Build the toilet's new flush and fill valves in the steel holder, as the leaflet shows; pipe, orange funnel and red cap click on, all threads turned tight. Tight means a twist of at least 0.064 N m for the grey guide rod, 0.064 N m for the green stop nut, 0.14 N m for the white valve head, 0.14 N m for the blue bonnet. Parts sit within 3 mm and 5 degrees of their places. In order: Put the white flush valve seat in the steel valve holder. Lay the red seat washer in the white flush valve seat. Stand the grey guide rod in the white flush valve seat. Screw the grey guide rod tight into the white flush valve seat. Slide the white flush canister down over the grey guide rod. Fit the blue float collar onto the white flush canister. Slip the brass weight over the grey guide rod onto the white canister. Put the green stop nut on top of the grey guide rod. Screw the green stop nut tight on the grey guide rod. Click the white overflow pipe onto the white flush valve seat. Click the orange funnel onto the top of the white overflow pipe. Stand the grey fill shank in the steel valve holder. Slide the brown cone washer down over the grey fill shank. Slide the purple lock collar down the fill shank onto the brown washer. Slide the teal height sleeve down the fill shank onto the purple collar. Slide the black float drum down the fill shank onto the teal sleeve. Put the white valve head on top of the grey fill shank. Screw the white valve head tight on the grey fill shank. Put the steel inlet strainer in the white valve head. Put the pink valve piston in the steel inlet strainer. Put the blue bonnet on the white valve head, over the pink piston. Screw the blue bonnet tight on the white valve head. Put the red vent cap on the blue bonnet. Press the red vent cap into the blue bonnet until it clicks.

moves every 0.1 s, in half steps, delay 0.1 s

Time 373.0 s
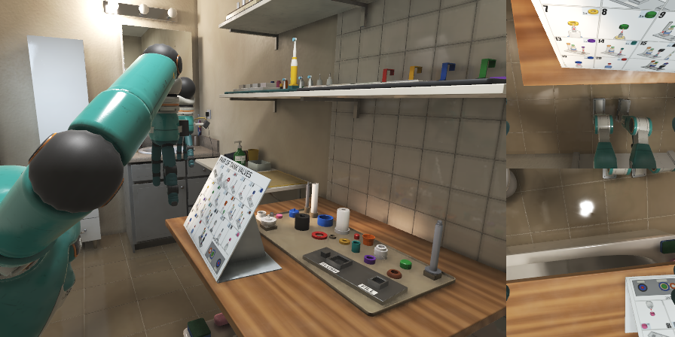C512 R456541406500600500459500591126t500425646i512574647m488574647e451519340 L442547519501600500540500409126t500575645i512426647m488426647e377513548

hold
R500496500 L500496500
R498486499e500490500 L498486499e508504506
R498474499e498476499 L498472499e513502510
R498464499501500498500e494462498 L500462500501500498500e512490507
R498454499e494456500 L500454500e510480502
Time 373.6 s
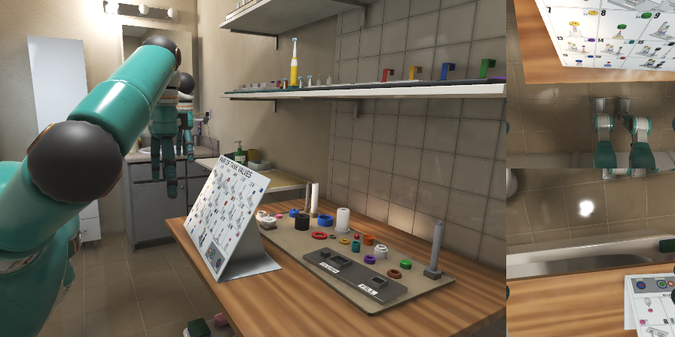C512 R456534405501600501459500591126t500425646i512574647m488574647e450514340 L442540519502600500540499408126t500575645i512426647m488426647e379512549

R498444499e494452504 L498444499e512474496
R500446500e492450503 L498446499e509470495
R498454499e491454501 L498454499e504466495
R498462499e494460498 L501462498e502466496
R498456499501500498500e494458500 L501456498501500498500e500464496
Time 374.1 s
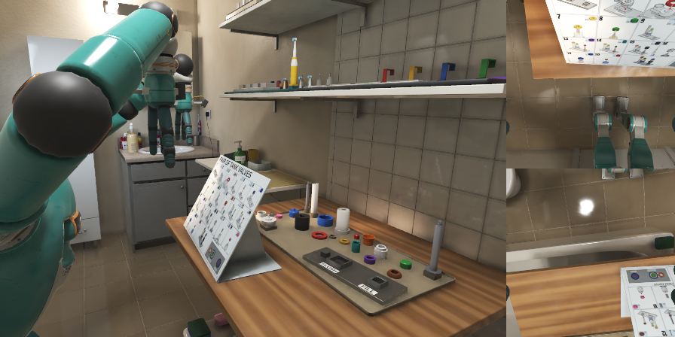C512 R455521405501600501459500591126t500425646i512574647m488574647e448501340 L441527519502600500540500409126t500575645i512426647m488426647e381504548

R500456500e494458500 L498456499e498462495
R498458499e494458500 L498458499e496462494
R498458499e492458499 L498458499e497460492
R499458497501500498500e490456498 L498456499e495460491
R499460497e492460499 L498460499501500498500e493460491
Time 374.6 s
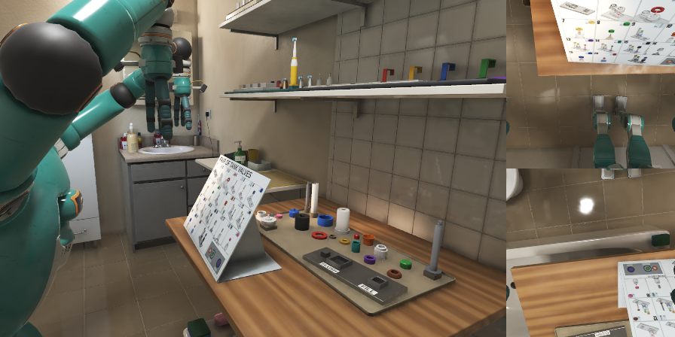C512 R455508405502600501459500591126t500425646i512574647m488574647e446489340 L441514519502600501541500409126t500575645i512426647m488426647e381493546

R498460499e491458501 L500458500e492460488
R500462500e491460501 L500462500e493460486
R500462500e488458502 L500464500e492458482
R502466501e486460503 L502466501499500502500e489460478
R504476502499500502500e486466503 L506478502e495470476
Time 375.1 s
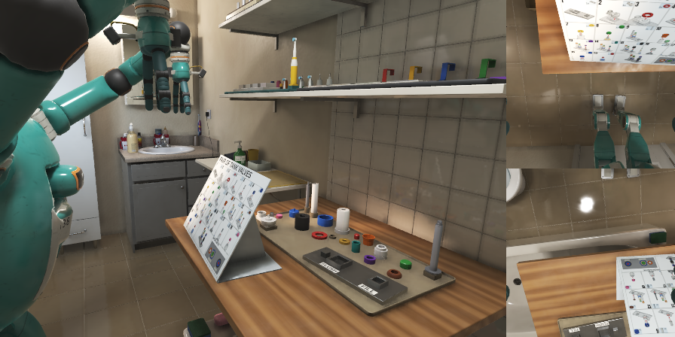C512 R455498405502600501459499591126t500425646i512574647m488574647e443478340 L441504519503600501540499409126t500575645i512426647m488426647e378481541

R507490503498500504500e488476504 L507496503499500502500e498484480
R509502504498500504500 L507506503499500502500
R507508503 L506510502
L504506502499500502500
hold
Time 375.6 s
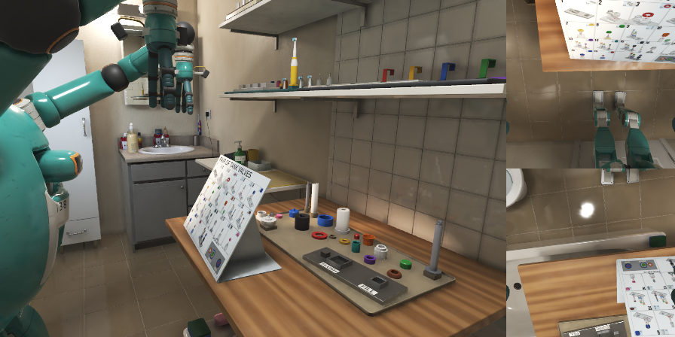C512 R457498406499600500459499591126t500425646i512574647m488574647e442475341 L443505520500600499540499409126t500575645i512426647m488426647e379480538

hold
hold
L498498499
hold
hold
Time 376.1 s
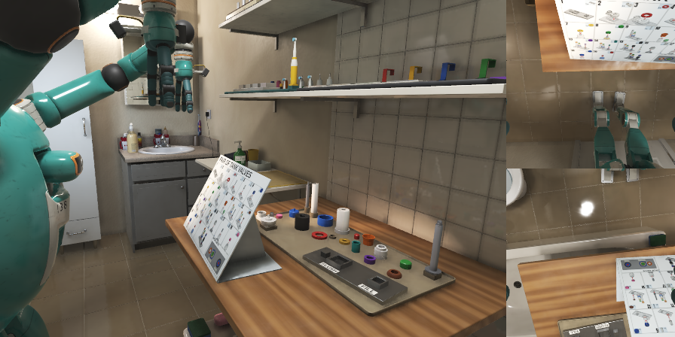C512 R456498406500600500459499591126t500425646i512574647m488574647e442475341 L442504519501600500540499409126t500575645i512426647m488426647e378480538

hold
hold
hold
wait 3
B501498504
B502495513
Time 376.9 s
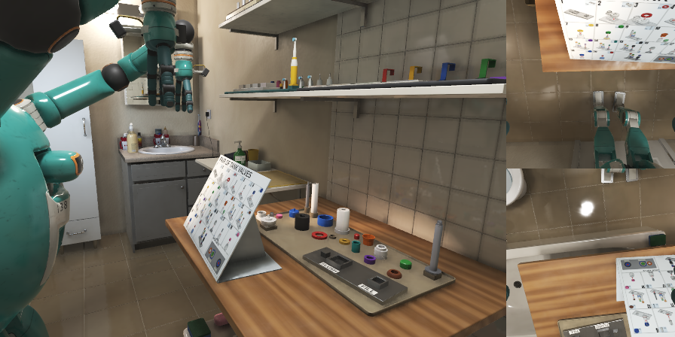C512 R456498406500600500458500591126t500425646i512574647m488574647e442475341 L442504520501600500541499409126t500575645i512426647m488426647e378480538

B504490523
B505486532
B507483541
B509479549
B510476557
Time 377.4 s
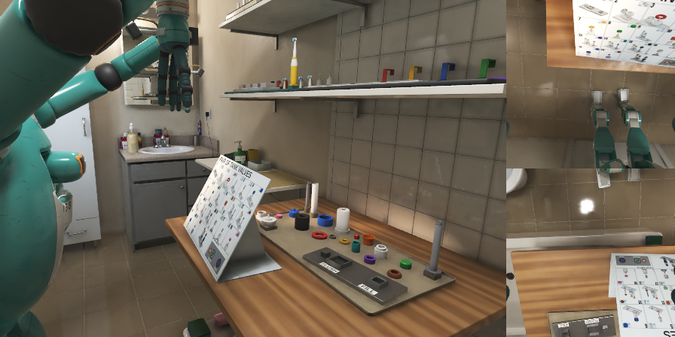C512 R463498413500600500448500586126t500425646i512574647m488574647e459475348 L436504524501600500551499414126t500575645i512426647m488426647e369480535

B511474563
B513472568
B514470573
B514468576
B515467578
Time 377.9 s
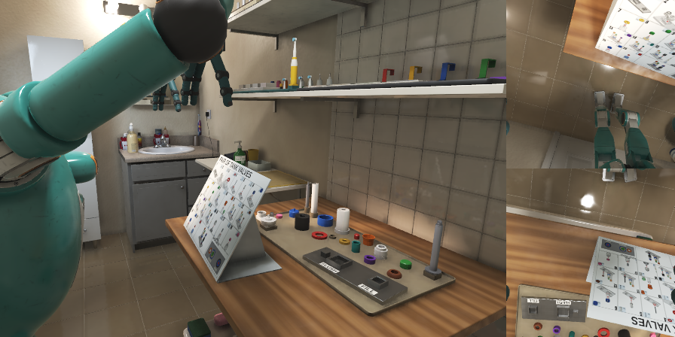C512 R476498433500600500428500570126t500425646i512574647m488574647e489475369 L421504533501600500571499430126t500575645i512426647m488426647e353480526

B515467579
B515468579
B514469577
B514469575
B513471570
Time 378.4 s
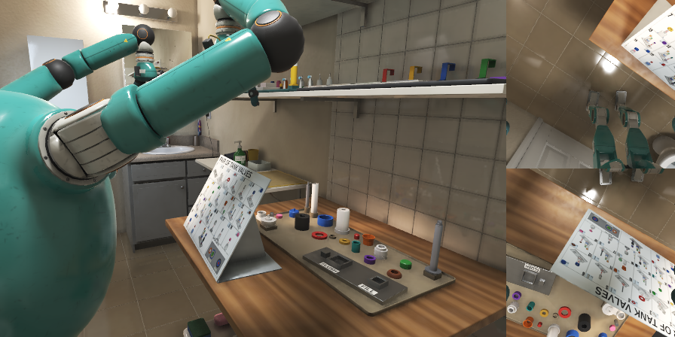C512 R484498461499600500409500542126t500425646i512574647m488574647e515475402 L399504538501600500590499457126t500575645i512426647m488426647e338480511

B512473565
B511475559
B509478552
B508482544
B506486535
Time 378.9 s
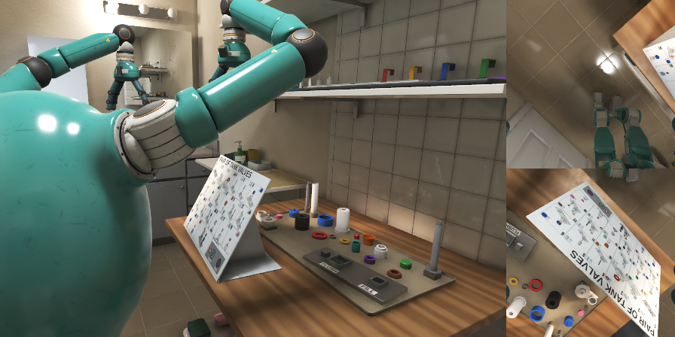C512 R484498480499600500402499522126t500425646i512574647m488574647e527475429 L385504537501600500597499477126t500575645i512426647m488426647e331480497

B504489526
B503493516
B501497507
hold
hold
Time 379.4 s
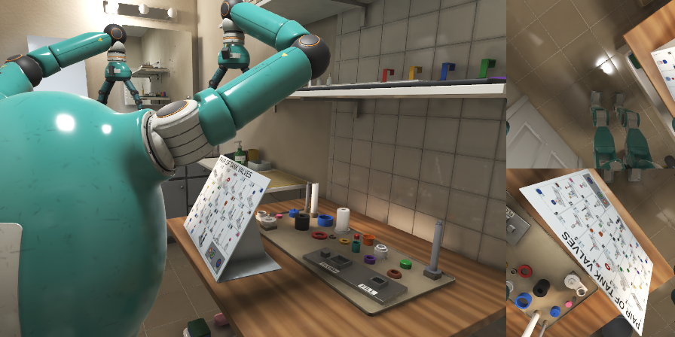C512 R483498485499600500401499517126t500425646i512574647m488574647e529475436 L381504536501600500598499483126t500575645i512426647m488426647e330480494

hold
hold
hold
E493501
E472505
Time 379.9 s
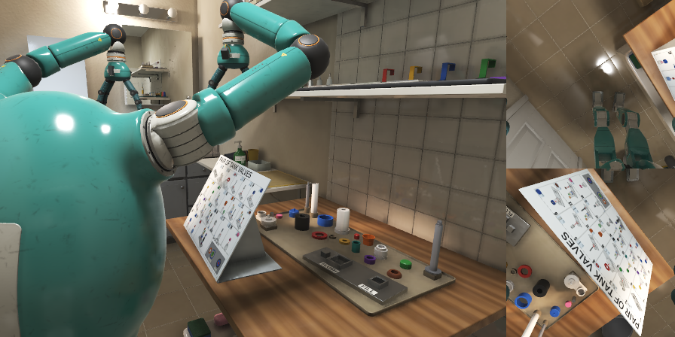C512 R483498485499600500401499517126t500425646i512574647m488574647e529475436 L381504536501600500598499483126t500575645i512426647m488426647e330480494

E440511
E408516
E385520
E378522
E389520
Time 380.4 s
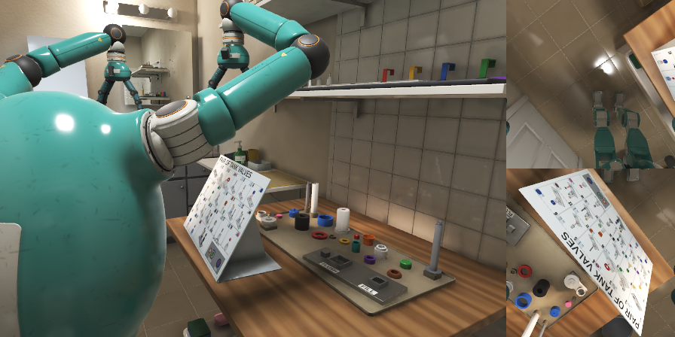C512 R483498485499600500401499517126t500425646i512574647m488574647e529475436 L381504536501600500598499483126t500575645i512426647m488426647e330480494

E416515
hold
hold
hold
hold
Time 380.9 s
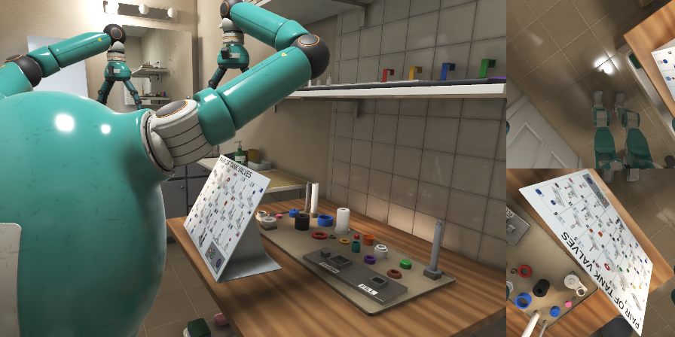C512 R483498485499600500401499517126t500425646i512574647m488574647e529475436 L381504536501600500598499483126t500575645i512426647m488426647e330480494

hold
hold
hold
R524518504499494504500t500506500i500494500m500494500e513502477
R549538507500488510500t500512500i500488500m500488500e529518461
R568552500503482514500t500511500i500489500m500489500e542538449
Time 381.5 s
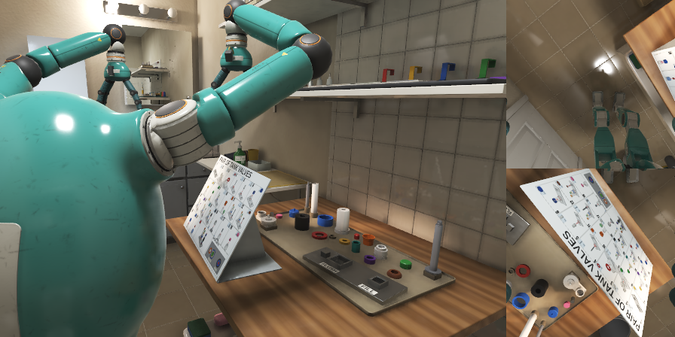C512 R490503486494600500401495510114t500434646i512565647m488565647e532477432 L381504536501600500598499483126t500575645i512426647m488426647e330480494

R575560493503478517500t500509499i500490499m500490499e543542440
R576568488500476517500t500507500i500489500m500489500e538540434
R571572485499476519500t500506500i500489500m500489500
R566572484499478519500t500506500i500488500m500488500
R563578485499478516500t500507500i500489500m500489500
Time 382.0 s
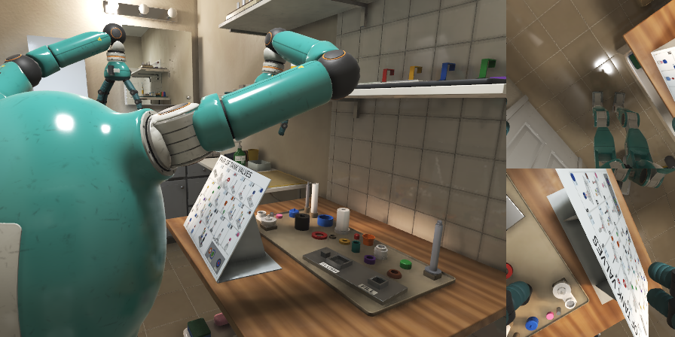C512 R509522482477597497403477489087t500445646i512548647m488548647e542487416 L381504536501600500598499483126t500575645i512426647m488426647e330480494

R559582484497478515500t500507500i500489500m500489500
R553584485497480515500t500508500i500488500m500488500
R548586487497480515500t500509500i500488500m500488500
R543590486497480512500t500509500i500488500m500488500
R538594490497482512500t500509500i500488500m500488500
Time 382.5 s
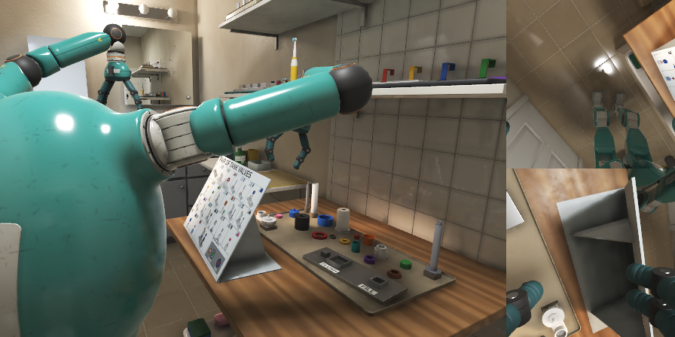C512 R523547478465593489411463472057t500457646i512531647m488531647e544494409 L381504536501600500598499483126t500575645i512426647m488426647e330480494

R532594493495484511500t500510500i500488500m500488500
R524596492496486509500t500512500i500494500m500494500
R519598494497486508500t500512500i500495500m500495500
R513600495497488508500t500513500
R507600497497490508500t500509498i500491498m500491498
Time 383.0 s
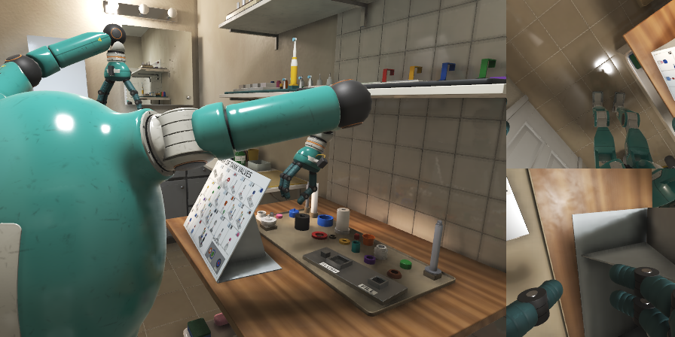C512 R528571477459589481419455463032t500473646i512522647m488522647e546502414 L381504536501600501598499483126t500575645i512426647m488426647e330480494

R501600498498490506500t500503500i500499500m500499500e501534534
R497598501497492505500t500502500
R493586503498494503500
R492570502499496502500
R494542501
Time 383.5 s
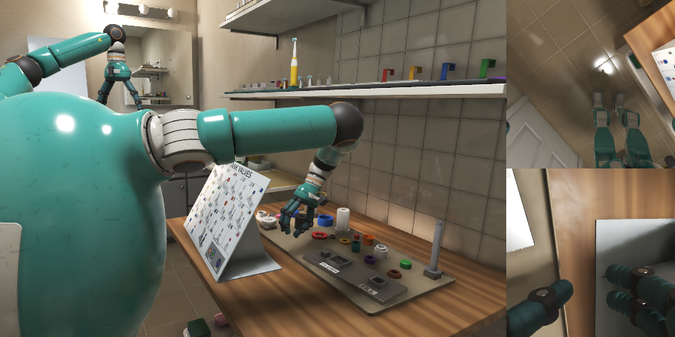C512 R527596477456586476424450459026t500478646i512520647m488520647e545512423 L381504536501600501598499483126t500575645i512426647m488426647e330480494

R497514501
hold
hold
R503510499
R504520501
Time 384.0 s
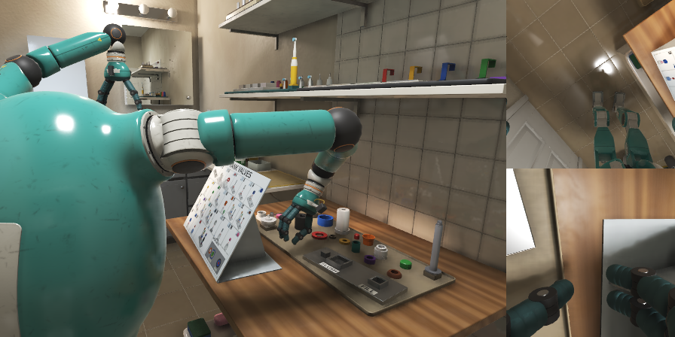C512 R527599477456587476424450459026t500478646i512520647m488520647e545514424 L381504536501600500598499483126t500575645i512426647m488426647e330480494

R504526501
R504528501
R504526501
R502520501
R500514500
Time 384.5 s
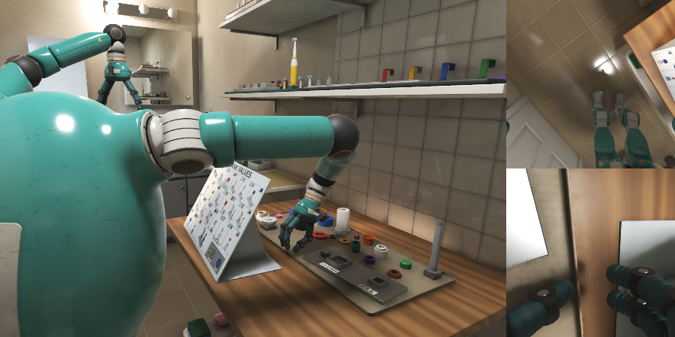C512 R528606477456587476424450459026t500478646i512520647m488520647e545517426 L381504536501600500598499483126t500575645i512426647m488426647e330480494

R500512500
hold
hold
R498500499
hold
hold
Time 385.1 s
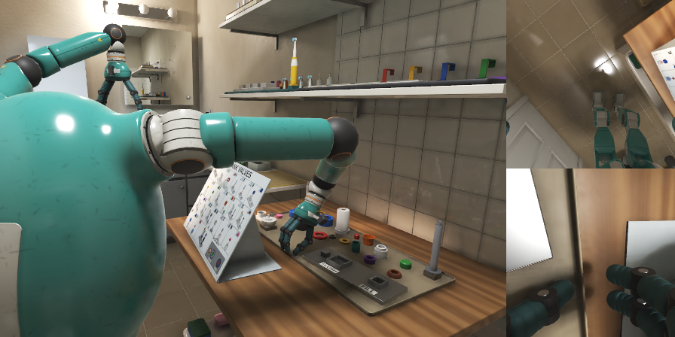C512 R528607477456587476424450459025t500478645i512520647m488520647e545518426 L381504536501600500598499483126t500575645i512426647m488426647e330480494

R498500499
R497500498t500499500
R493500496
R489500495
R484500492
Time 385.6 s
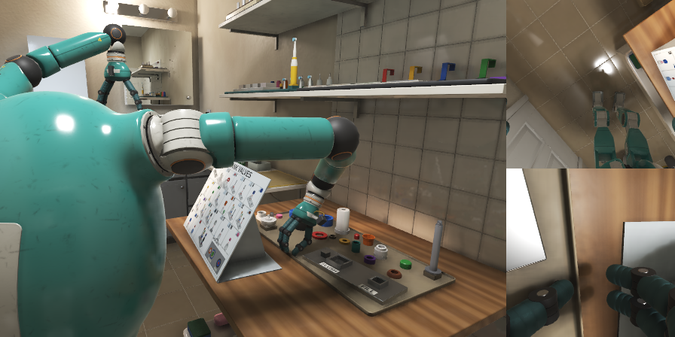C512 R526607476456587476424450459026t500478645i512520647m488520647e545518426 L381504536501600500598499483126t500575645i512426647m488426647e330480494

R481500489
R479502488
R471504485499498502500t500503500
R463506480t500505500e501492496
R454508476t500509499
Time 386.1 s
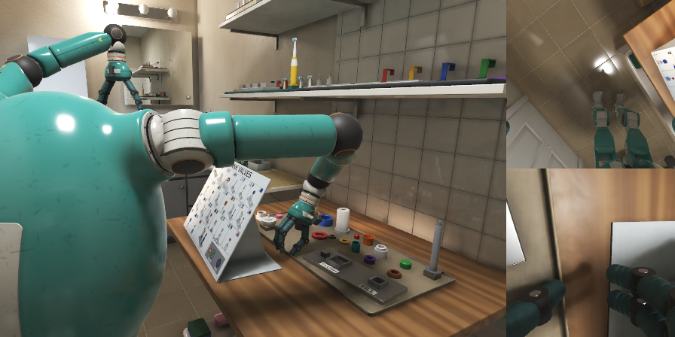C512 R523606474458588478422453458035t500468646i512520647m488520647e546515423 L381504536501600500598499483126t500575645i512426647m488426647e330480494

R449512472t500513499
R447516471t500519498
R449518472t500525497
R449520472t500531496
Rt500531496
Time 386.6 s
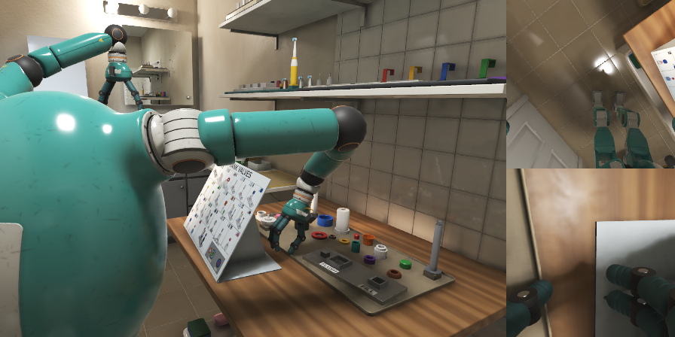C512 R520604473462591481420458458044t500459647i512520647m488520647e546512420 L381505536501600500598500483126t500575645i512426647m488426647e330480494

Rt500535494
Rt500539492
Rt500542491
Rt500543490
R467524480t500543489
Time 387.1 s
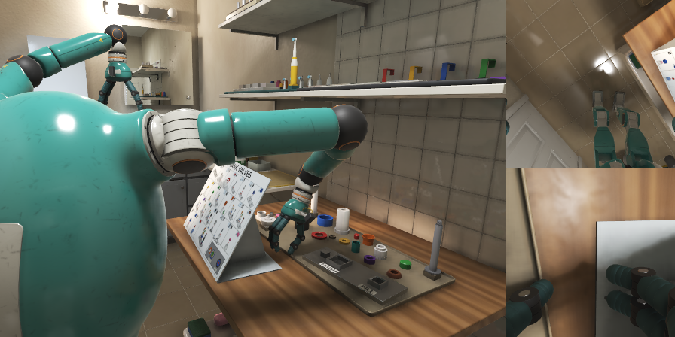C512 R520604473463591481420459457042t500462648i512520647m488520647e546511420 L382504536500600500598500483126t500575645i512426647m488426647e330480494

R487524491t500542488
R506520502t500540487
R520512509t500535486
R520496509t500529487
R509472504t500521489
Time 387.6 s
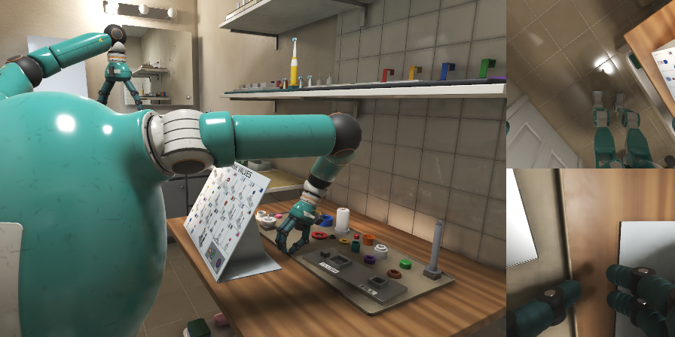C512 R526606476457587477423451458005t500498638i512520647m488520647e545516425 L381504536501600500598499483126t500575645i512426647m488426647e329480494

R506454502t500490505
R502440501t500478510
R500446500t500477509e501470488
R498472499
hold
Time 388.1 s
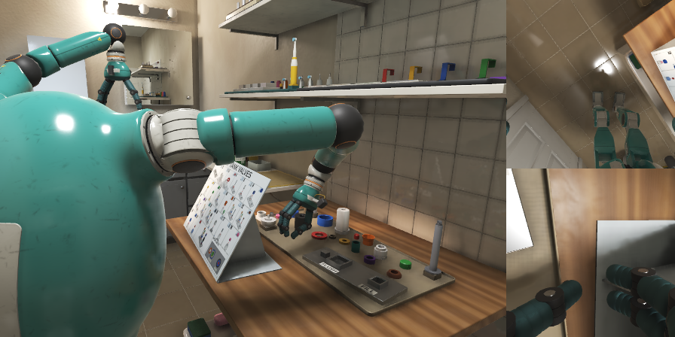C512 R526593476456587476424450458024t500480645i512520647m488520647e545510422 L381504536501600501598499483126t500575645i512426647m488426647e330480494

Rt500497501
hold
hold
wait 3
R511506476504500493500
R524508451508500484500
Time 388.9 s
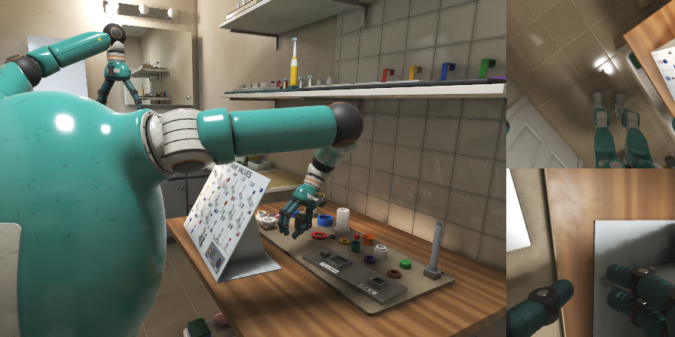C512 R527593476457587476424451458026t500478646i512520647m488520647e546510420 L381504536501600501598499483126t500575645i512426647m488426647e330480494

R534508432514500476500
R538512422516500472500
R539512418517500468500
R538512419517500468500
R534510429514500473500
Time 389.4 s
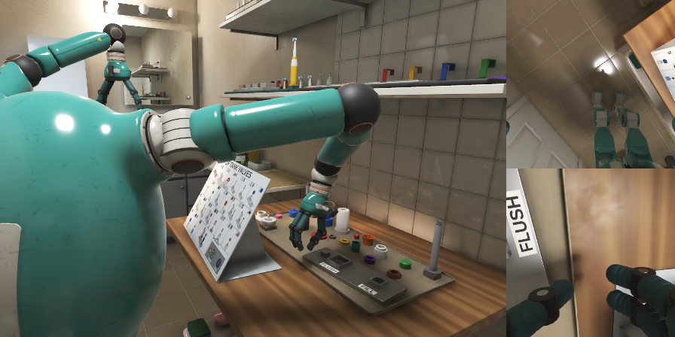C512 R537597456481598490414478453026t500478646i512520647m488520647e545497396 L381504536501600500598499483126t500575645i512426647m488426647e330480494

R528508441511500481500
R516504465505500489500
hold
hold
hold
